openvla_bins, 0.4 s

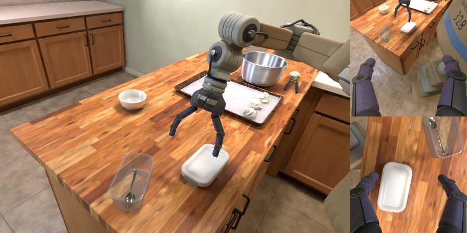R 51 68 617, -31 92 26, -87 -38 32, 117, tips 0 -67 146, 0 66 147. L 99 188 62, -1 -2 100, 100 5 1, 126, tips 0 75 146, 0 -74 147. Camera 526, 7 -82 -56

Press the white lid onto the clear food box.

161 148 163 100 145 144 235 128 129 128 128 128 128 128 128 128 128 128 128 255 128 128 128 128 128 128
